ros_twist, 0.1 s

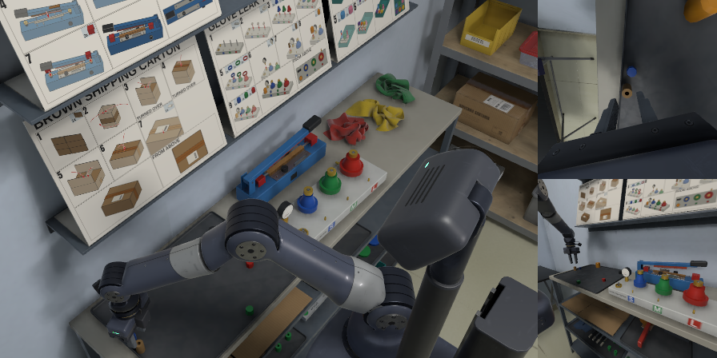R 508 362 917, 0 0 -100, 38 -92 0, 35. Base. Camera -157 665 2114, 45 -54 -71, -77 -64 0

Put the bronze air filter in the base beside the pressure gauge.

twist: {linear: {x: -0.001, y: 0.001, z: -0.079}, angular: {x: 0.00, y: 0.00, z: 0.00}}
gripper: {position: 0.035}
cmd_vel: {linear: {x: 0.000, y: 0.000}, angular: {z: 0.00}}
